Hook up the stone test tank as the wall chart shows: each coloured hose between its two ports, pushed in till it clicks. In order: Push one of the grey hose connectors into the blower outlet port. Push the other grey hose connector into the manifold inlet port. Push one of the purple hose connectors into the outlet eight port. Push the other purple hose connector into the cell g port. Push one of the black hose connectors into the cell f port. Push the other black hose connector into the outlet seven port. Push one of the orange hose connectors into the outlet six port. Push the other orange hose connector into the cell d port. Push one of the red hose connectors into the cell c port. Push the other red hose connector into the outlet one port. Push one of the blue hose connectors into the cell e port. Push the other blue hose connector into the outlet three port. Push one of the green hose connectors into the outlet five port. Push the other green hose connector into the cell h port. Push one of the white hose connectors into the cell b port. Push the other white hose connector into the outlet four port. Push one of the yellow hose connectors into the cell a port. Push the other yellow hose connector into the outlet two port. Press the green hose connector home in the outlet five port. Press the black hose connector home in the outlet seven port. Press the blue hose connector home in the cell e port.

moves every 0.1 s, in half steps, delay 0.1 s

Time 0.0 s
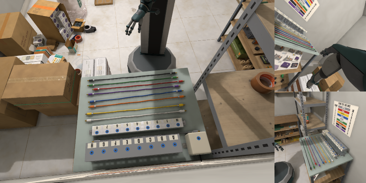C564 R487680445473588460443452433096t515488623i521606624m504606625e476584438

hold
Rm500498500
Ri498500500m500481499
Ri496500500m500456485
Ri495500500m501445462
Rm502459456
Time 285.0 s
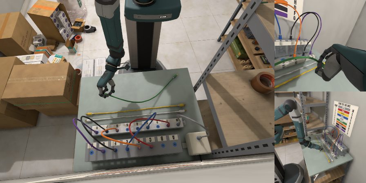C564 R460682326518577438421474445000t518538606i520554608m507545562e475563384

R576508445465508452500
R572508446467506451500t502511494i501489493
R562508449469506451500t502512494
R552508451472506454500t501509496i501491495
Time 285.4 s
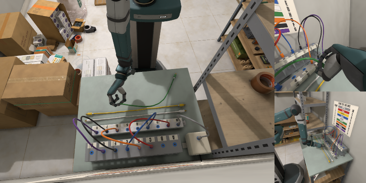C564 R473682315534554423412489453000t517538606i519554608m507545562e480571378

R544508452477502463500t501507497i501493497
R537508448485498477500t501506497i500494497
R527510442491496490500
R516510439495496497500t501508496i501492495
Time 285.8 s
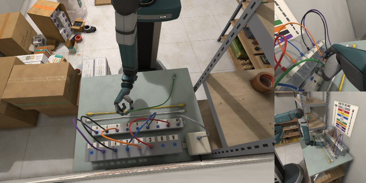C564 R483683303544533416411502454000t517537606i519554608m507545562e487580373

R506512436494496502500t502509496i502491495
R499514438t502510495i502490494
R495516447498500501500t502512494i502489493
R493512462t502513493i501488492
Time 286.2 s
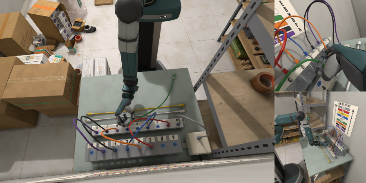C564 R484686290546529416412500452000t517537606i520554608m507545562e489587371

Ri501487492
R497500497t501512494i500488493
Rt501508496i500492495
Rt501506497i501493496
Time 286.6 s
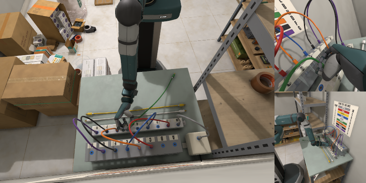C564 R483687286546529416412500452000t517538606i519554609m507545562e489590371

hold
hold
hold
hold
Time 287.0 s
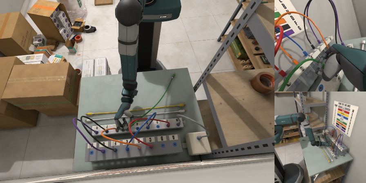C564 R483687286546529416412500452000t517537606i519555609m507545562e489590371

hold
R502512506500500500500
R503520512
R502520508
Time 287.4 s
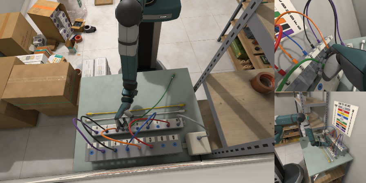C564 R484689287546530416412500452000t517537606i519555609m507545562e489591371

R499514502
R498512501
R498510501
Rt502508496i502492495
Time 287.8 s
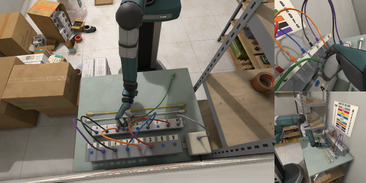C564 R484692288546529416412500452000t517537606i519554609m507545562e488594370

Rt502509495i502491494
Rt502511495i502490494
Rt502512494i502489493
Rt502513493i502487492
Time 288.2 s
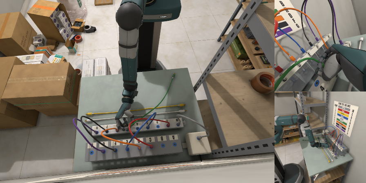C564 R483692288546529416412500452000t517537606i519554608m507545562e488595370

Ri503487492
hold
hold
R496504501507500504500
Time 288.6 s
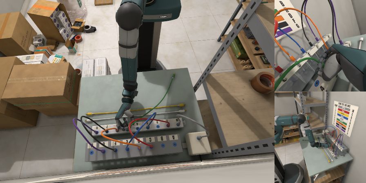C564 R483692288546529416412500452000t517537606i519554608m507545562e488595370

R494504500517498510500
R494504500520496511500
R494504502520496511500
R492504502522496510500
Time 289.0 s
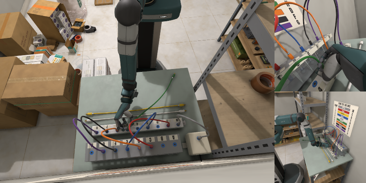C564 R482692288545541420413499451000t517537606i519554608m507545562e488591371

R492506502520496511500
R494508502512496507500
R496512501
R497516503
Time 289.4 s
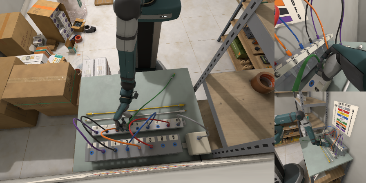C564 R482693288544551426414500449000t518537606i519554608m507545562e488586372

R497520505
R497522505
R499526504504500499500
R502528506
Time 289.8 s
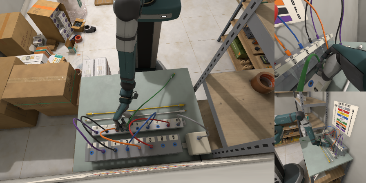C564 R481694288544551426414499449000t518537606i519554608m507545562e487587372

R502524506
R500524506
hold
hold
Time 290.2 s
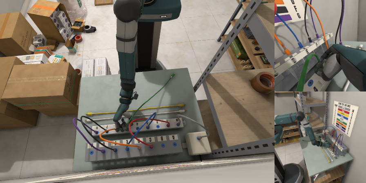C564 R481694288544551426414499449000t518537606i519554608m507545562e487588371

hold
hold
R500518506504500499500t500512494i502489493m500500501
R500510506t500505497i501497496m500499505
R499504504t499497500i499505499m500499506
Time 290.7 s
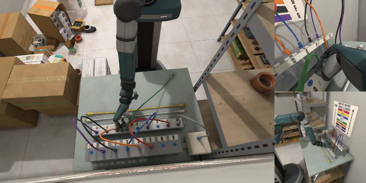C564 R481695288544552426414499449000t519537606i520554608m507545563e487588371

R501498502t498495501i498508500m500498508
R502498501t498494501i498508501m500499507
R504498501i498508501m499500506
R502498501i498506500m500500502
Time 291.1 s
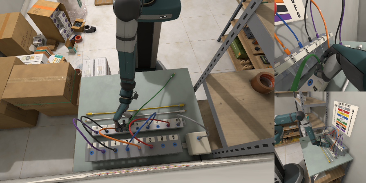C564 R481694288544552427414500449005t518532606i518560608m507543572e487587372

Rt500501500i499505500m500501501
Rt500501500
hold
hold
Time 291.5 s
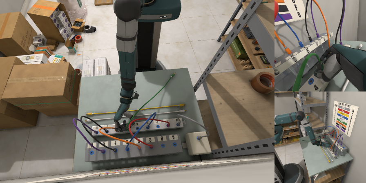C564 R482694288544552427414500448008t517531607i518564608m506544574e488586372

Ri499502500
R493496506t500499500
R488490522
R485480540500504500500
R493468556502504499500
R509462560504500499500i500499500
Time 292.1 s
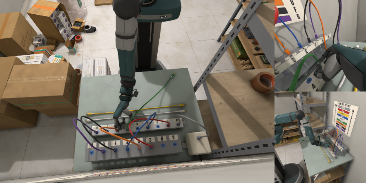C564 R480692293543553427414500449009t517531606i517565608m506544574e487583373

R522464562506498498500i500498500
R531468564510498493500i500498500
R536474565524502483500
R542482565536506473500i500499500
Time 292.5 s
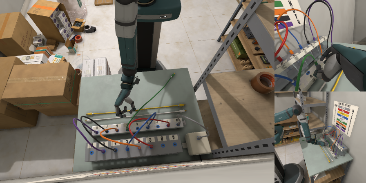C564 R484685306544555429414504450009t517530607i518564608m506544574e488571376

R549488569542510467500
R557492573545512468500
R566492577544510473500
R570494575545510476500
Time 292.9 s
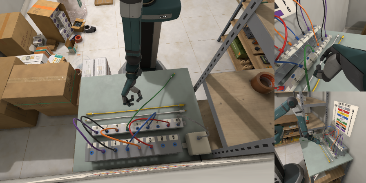C564 R496682323553563444415539464008t517530607i518564608m506544574e495552386

R562494563550514477500
R554494551553518480500
R553494547554518486500
R558494550555518490500
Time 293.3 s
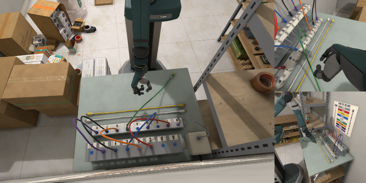C564 R508681337559571461421561491008t517530607i518564608m506544574e502544393

R563492550557520496500
R566492554558518500500
R569494557558516506500
R572494560558514512500
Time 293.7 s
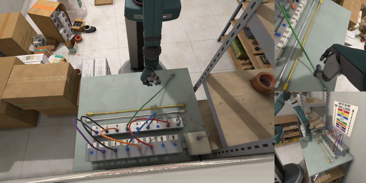C564 R521680349557581483424559527008t517530607i518564608m506544574e511543394

R572492560556512519500
R566494556553510526500
R556498550551512531500
R547504540547510534500
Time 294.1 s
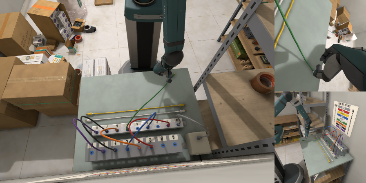C564 R536679362543589512421531553008t517530607i518564608m506544574e524550391

R539510532542508536500
R534522530532504530500
R532542530516496518500
R529560527506492507500
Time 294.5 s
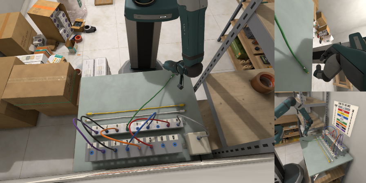C564 R543682370525591533421500561008t517530607i518564608m506544574e533561386

R517572516502492499500
R506566505
R500538500
R498510501
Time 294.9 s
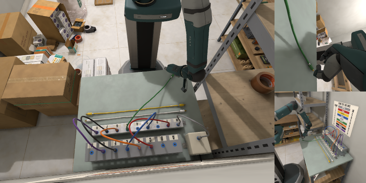C564 R547696374520591537418496557008t517530607i518564608m506544574e540573383

hold
hold
hold
R501516502492508507500
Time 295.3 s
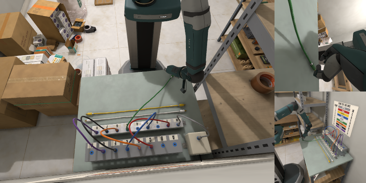C564 R547697374521591536418496557008t517530607i518564608m506544574e540574383

R499532504486514510500
R499536502490510507500
R501530502495504504500
R500528500
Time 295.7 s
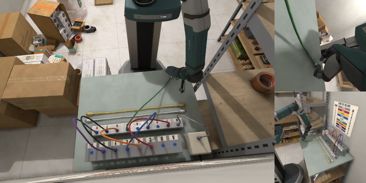C564 R547703374518594529422496562008t517530607i518564608m506544574e541577382

R500526500
R498516501
hold
hold
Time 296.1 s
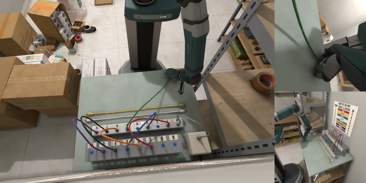C564 R547707374518594528422496563008t517531606i518564608m506544574e542580382

R500502500500500500500t501504500i501495500
hold
hold
Rt500503500i500496500
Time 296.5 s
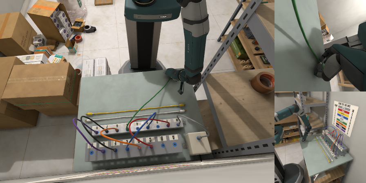C564 R547707374518594528422496563003t518534606i519559607m506544574e542580382

Ri500496500
Rt500497501i500496501
Ri500496501
Rt500500499i500499499
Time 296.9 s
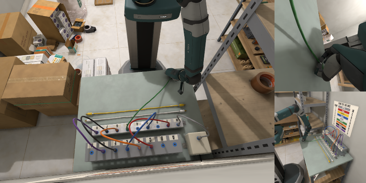C564 R547707374518594528422496563001t517534606i519556607m507544574e542580382

R500504500t501508497i501495497m500500497
Rt501513494i502491494
Rt502512494i502490494m500500497
Rt501511495m500500497
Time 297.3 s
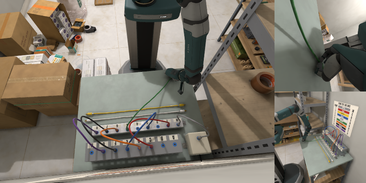C564 R547707374518594528422496563000t518537605i519554606m507544571e542580382

Rm500500497
Rt501511495i501490495m500500497
Rm500500497
Rt501511494i501489494m500500497
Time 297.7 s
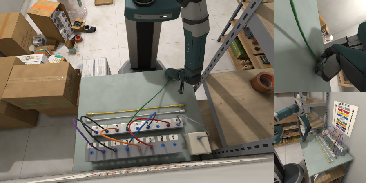C564 R547707374518594528422496563000t518537605i520554607m507544568e542580382

hold
Rm500500497
R499486498
R498468499
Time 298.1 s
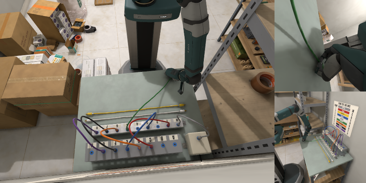C564 R547707374518594528422496563000t518537605i520554607m507544565e542580382

R493454496498502499500t501509496i501491496m500501498
R487450491494502495500t500505498i500495498
R470444477484500482500
R452438464470498469500i499494497
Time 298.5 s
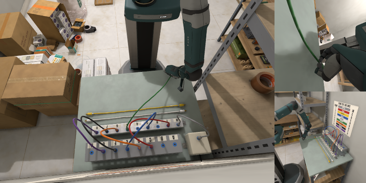C564 R545697372522595525423501564000t518537606i520554608m507545562e539572384

R439436455463500467500
R434440453461500472500t501507496i501493496
R435448450458500477500t501507497i501494497
R433458449457498481500t501508496i501492496
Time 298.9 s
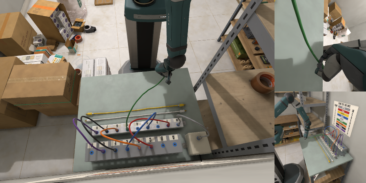C564 R532684361543590499427536558000t517537606i519554608m507545562e523551390

R431468449454496484500t502509495i502491495
R431474449447492488500t501511494i502490494
R426480447444492493500t502512493i503489493
R419484444446492499500t501513493i501488493
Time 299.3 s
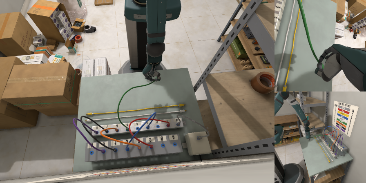C564 R517677349553579470430561537000t518537606i521554608m507545562e509540397

R414486442445492506500t502513493
R411486438445492510500
R412488440446492516500
R415490444446492522500
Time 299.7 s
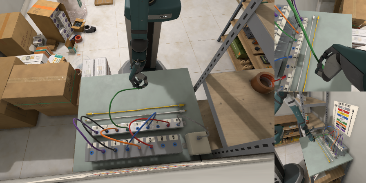C564 R500673336552565444425566507000t517537606i519553608m507545562e499539398

R420490446447490526500
R427490448450490529500
R427490444455494530500
R424490439460498528500
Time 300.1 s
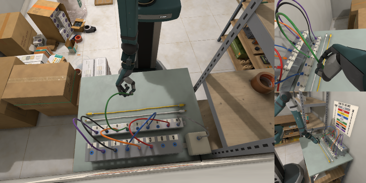C564 R482669322545549425413544477000t517537606i520553608m507545562e489548391

R424492431465498529500
R426492426464498533500
R434494417464498533500
R441496413466498533500
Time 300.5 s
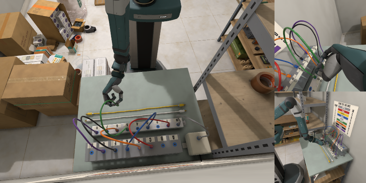C564 R468667308537539416407519468000t517537606i520553608m507545562e483557386

R453498416477498521500
R462502421488500510500
R471502423494500502500
R473504422496500501500
